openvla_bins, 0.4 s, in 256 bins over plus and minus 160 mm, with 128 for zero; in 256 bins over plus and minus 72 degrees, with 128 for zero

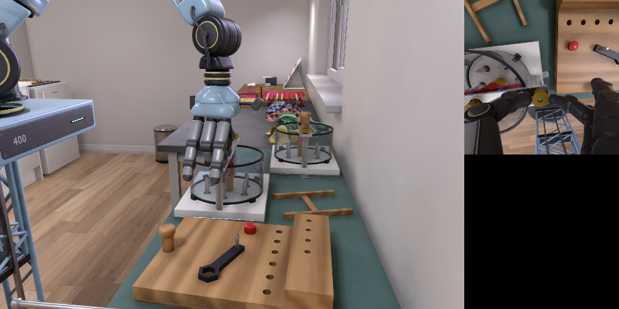R -32 19 843, 0 97 23, -30 21 -93, 28, tips 0 -29 158, 30 101 174, 0 22 159, -30 101 174. Camera 406, -1 -96 -29

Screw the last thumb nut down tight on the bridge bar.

128 128 128 128 128 128 73 128 121 129 128 139 120 128 136 129 128 139 120
